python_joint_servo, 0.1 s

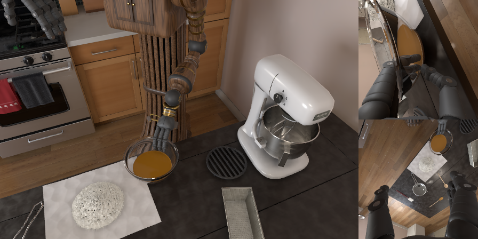R joints 111 -22 7 8 -116 -66, 667 21 673, 0 0 -100, 0 100 0, 126, tips 0 -75 145, 23 74 147, 0 74 147, -23 74 147. L joints -24 0 103 -6 -30 7, 460 246 50, 76 5 -65, -65 -4 -76, 0, tips 0 13 144, 23 -6 145, 0 -5 145, -23 -8 145. Torso joints 926. Camera 1125 613 961, -66 -27 -70, -38 93 0
right.servo_j([1.934, -0.376, 0.114, 0.146, -2.020, -1.153])
right.gripper.move(0.126)
right.move_thumb(0.000, -0.075, 0.145)
right.move_index(0.023, 0.074, 0.147)
right.move_middle(0.000, 0.074, 0.147)
right.move_ring(-0.023, 0.074, 0.147)
left.servo_j([-0.417, -0.006, 1.797, -0.097, -0.522, 0.116])
left.gripper.move(0.000)
left.move_thumb(0.000, 0.013, 0.144)
left.move_index(0.023, -0.006, 0.145)
left.move_middle(0.000, -0.005, 0.145)
left.move_ring(-0.023, -0.008, 0.145)
torso.move(0.926)

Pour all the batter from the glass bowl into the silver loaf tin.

right.servo_j([1.971, -0.376, 0.046, 0.157, -1.987, -1.158])
left.servo_j([-0.429, -0.012, 1.819, -0.115, -0.520, 0.131])
left.move_thumb(0.000, -0.015, 0.128)
left.move_index(0.023, 0.008, 0.139)
left.move_middle(0.000, 0.007, 0.140)
left.move_ring(-0.023, 0.008, 0.138)
